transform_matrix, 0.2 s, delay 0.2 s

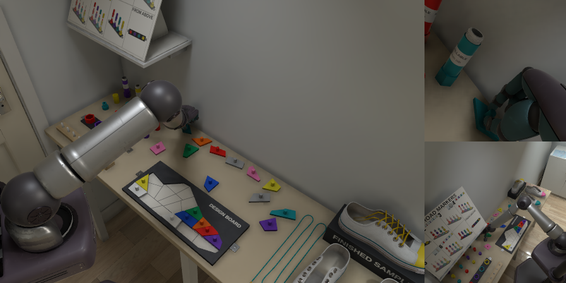R 576 430 26, 17 20 -97, 62 74 26, 0, tips 15 35 124, 17 58 127, 7 43 71, -10 40 63, -21 39 57. Camera 208 -582 955, 31 65 -69, 90 -43 1
matrix: -0.767 0.620 0.165 0.576 0.642 0.740 0.202 0.430 0.003 0.261 -0.965 0.026; gripper: 0.000; thumb: 0.015 0.035 0.124; index: 0.017 0.058 0.127; middle: 0.007 0.043 0.071; ring: -0.010 0.040 0.063; little: -0.021 0.039 0.057

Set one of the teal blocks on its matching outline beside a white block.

matrix: -0.767 0.620 0.165 0.568 0.641 0.740 0.203 0.421 0.003 0.261 -0.965 0.049; gripper: 0.001; thumb: 0.016 0.044 0.122; index: 0.017 0.047 0.123; middle: 0.007 0.043 0.066; ring: -0.010 0.040 0.060; little: -0.021 0.040 0.053
